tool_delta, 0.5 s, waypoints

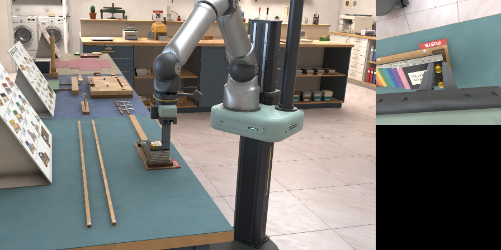R -50 400 1184, 0 100 1, 15 0 -99, 14. Camera 471, 1 28 96, 100 -4 0

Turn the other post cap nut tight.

R500500500500500634495
